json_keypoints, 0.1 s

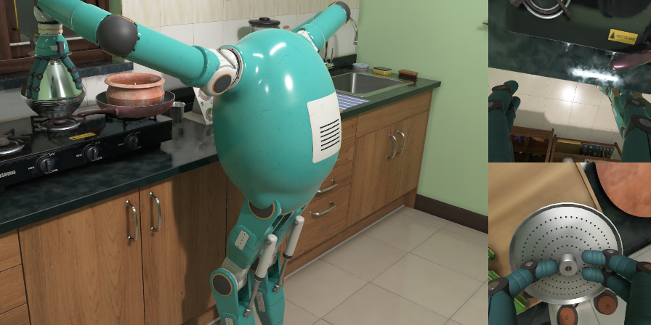R 318 -543 66, 4 6 -100, 58 81 7, 27, tips 0 -22 130, 12 22 130, -12 22 130. L 353 509 299, 0 0 -100, 0 -100 0, 126, tips 0 75 145, 12 -74 147, -12 -74 147. Base. Camera -912 1399 661, 54 -76 -36, -81 -59 3
{"right": {"points": [312.8, -550.1, 185.4, 303.9, -561.7, 64.0, 331.2, -523.7, 67.4], "thumb": [0.0, -22.4, 129.9], "index": [11.5, 21.6, 130.3], "middle": [-11.5, 21.5, 130.4]}, "left": {"points": [352.5, 508.7, 419.1, 352.9, 435.5, 299.2, 353.1, 581.6, 299.0], "thumb": [0.0, 75.1, 145.5], "index": [11.5, -74.1, 146.5], "middle": [-11.5, -74.1, 146.5]}, "base": [0.0, 0.0, 0.000]}

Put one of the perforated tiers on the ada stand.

{"right": {"points": [312.8, -550.1, 185.5, 306.7, -557.7, 64.4, 328.3, -527.7, 67.1], "thumb": [0.0, -17.5, 128.9], "index": [11.5, 16.6, 130.3], "middle": [-11.5, 16.6, 130.4]}, "left": {"points": [352.8, 508.3, 419.2, 353.2, 435.1, 299.3, 353.4, 581.2, 299.2]}}
